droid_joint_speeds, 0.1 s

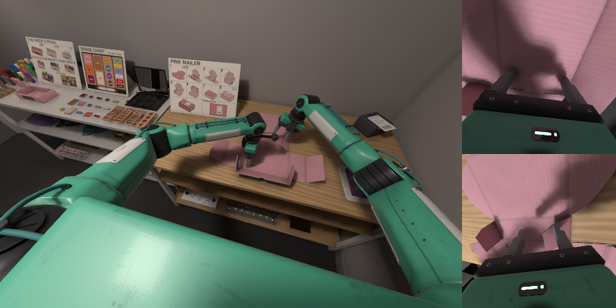R joints 65 12 -62 50 73 -82 31, 754 -68 54, -1 31 -95, 1 -95 -31, 59. L joints 62 20 -77 83 64 -89 -30, 611 56 15, 0 0 -100, -100 0 0, 99. Torso joints 654. Base. Camera 124 20 639, 60 16 -78, 27 -96 0

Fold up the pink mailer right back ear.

[0.26, -0.19, -0.26, -0.61, -0.33, -0.14, -0.24, 0.64, 0.00, 0.00, 0.00, 0.00, 0.00, 0.00, 0.00, 0.09, 0.000, 0.000, 0.000, 0.00]
